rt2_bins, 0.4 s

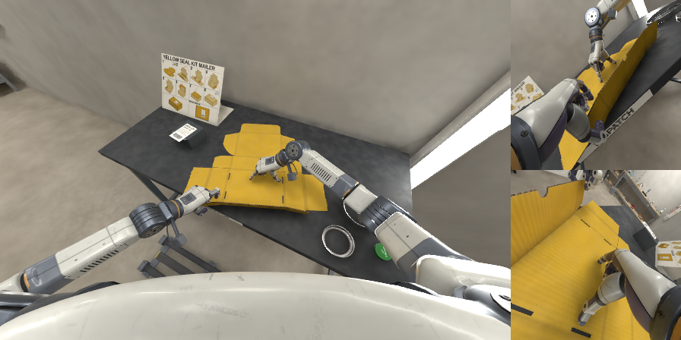R 537 -36 10, 2 5 -100, 8 100 5, 80, tips 14 -22 117, 15 104 124, 6 44 75, -10 40 67, -21 39 59. L 397 163 57, 28 -26 -93, -68 63 -38, 29, tips 16 -16 107, 16 -77 108, 6 -44 74, -10 -40 66, -22 -39 60. Base. Head 0 54. Camera 118 1 648, 59 0 -80, 0 -100 0

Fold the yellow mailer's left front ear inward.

0 128 128 128 128 128 128 82 128 128 128 128 128 128 128 128 128 128 128 128 128 128 128 156 127 137 128 129 85 178 128 128 128 128 128 128 128 128 128 128 128 128 128 128 128 128 128 128 128 128
